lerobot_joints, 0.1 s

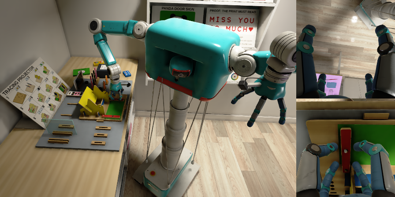R joints 32 87 -89 134 41 -54 82, 181 -391 66, -1 -2 -100, 99 -16 -1, 43, tips 0 -28 123, 28 0 123, 0 28 123, -28 0 123. L joints 10 110 19 127 -56 99 -45, 265 390 464, 0 0 -100, 0 -100 0, 126, tips 0 73 123, 73 0 123, 0 -73 123, -73 0 123. Torso joints 599. Base. Camera 829 377 862, -61 -47 -63, -62 78 2
{"right_j1.pos": 31.6, "right_j2.pos": 87.0, "right_j3.pos": -89.3, "right_j4.pos": 134.4, "right_j5.pos": 40.6, "right_j6.pos": -53.6, "right_j7.pos": 82.0, "right_grip.pos": 34, "right_thumb_x.pos": 0.0, "right_thumb_y.pos": -28.4, "right_thumb_z.pos": 123.3, "right_index_x.pos": 28.4, "right_index_y.pos": 0.0, "right_index_z.pos": 123.2, "right_middle_x.pos": 0.0, "right_middle_y.pos": 28.4, "right_middle_z.pos": 122.8, "right_ring_x.pos": -28.0, "right_ring_y.pos": 0.0, "right_ring_z.pos": 122.8, "left_j1.pos": 9.8, "left_j2.pos": 109.9, "left_j3.pos": 19.1, "left_j4.pos": 127.3, "left_j5.pos": -56.4, "left_j6.pos": 99.0, "left_j7.pos": -45.3, "left_grip.pos": 100, "left_thumb_x.pos": 0.0, "left_thumb_y.pos": 72.7, "left_thumb_z.pos": 123.1, "left_index_x.pos": 72.8, "left_index_y.pos": 0.0, "left_index_z.pos": 123.1, "left_middle_x.pos": 0.0, "left_middle_y.pos": -72.8, "left_middle_z.pos": 123.1, "left_ring_x.pos": -72.8, "left_ring_y.pos": 0.0, "left_ring_z.pos": 123.1, "t1.pos": 599.2, "forward.pos": 0.0, "left.pos": 0.0, "turn_left.pos": 0.0}

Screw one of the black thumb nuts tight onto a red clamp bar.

{"right_j1.pos": 31.5, "right_j2.pos": 87.2, "right_j3.pos": -89.2, "right_j4.pos": 134.7, "right_j5.pos": 40.4, "right_j6.pos": -53.7, "right_j7.pos": 82.1, "right_grip.pos": 39, "right_thumb_x.pos": 0.0, "right_thumb_y.pos": -33.3, "right_thumb_z.pos": 123.3, "right_index_x.pos": 33.4, "right_index_y.pos": 0.0, "right_index_z.pos": 123.2, "right_middle_x.pos": 0.0, "right_middle_y.pos": 33.4, "right_middle_z.pos": 122.8, "right_ring_x.pos": -33.0, "right_ring_y.pos": 0.0, "right_ring_z.pos": 122.8, "left_j1.pos": 9.8, "left_j2.pos": 109.9, "left_j3.pos": 19.1, "left_j4.pos": 127.3, "left_j5.pos": -56.4, "left_j6.pos": 99.0, "left_j7.pos": -45.3, "left_grip.pos": 100, "left_thumb_x.pos": 0.0, "left_thumb_y.pos": 72.7, "left_thumb_z.pos": 123.1, "left_index_x.pos": 72.8, "left_index_y.pos": 0.0, "left_index_z.pos": 123.1, "left_middle_x.pos": 0.0, "left_middle_y.pos": -72.8, "left_middle_z.pos": 123.1, "left_ring_x.pos": -72.8, "left_ring_y.pos": 0.0, "left_ring_z.pos": 123.1, "t1.pos": 599.2, "forward.pos": 0.0, "left.pos": 0.0, "turn_left.pos": 0.0}
